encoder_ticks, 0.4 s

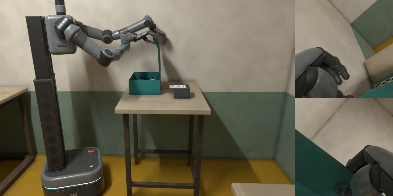R joints 45 20 -51 91 -40 -81 80, 686 -45 1180, 76 -26 -60, 57 -19 80, 0, tips 16 40 123, 24 54 124, 6 54 125, -13 56 121. L joints 66 15 -13 53 16 -75 10, 800 174 1144, 7 11 -99, -99 13 -5, 30, tips 16 -23 123, 26 -70 125, 6 -70 124, -15 -70 121. Torso joints 748. Base. Camera 209 -1752 1318, 22 92 -31, 97 -24 -1
2561,2279,1464,3083,1590,1125,2956,0,16,40,123,24,54,124,6,54,125,-13,56,121,2798,2215,1904,2649,2227,1197,2166,30,16,-23,123,26,-70,125,6,-70,124,-15,-70,121,748,0,0,2048

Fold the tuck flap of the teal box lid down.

2539,2303,1375,3020,1415,1132,3112,0,18,45,121,24,51,123,6,50,123,-13,53,120,2800,2216,1905,2647,2229,1196,2164,30,16,-24,123,25,-70,125,6,-70,124,-15,-70,121,746,0,0,2048
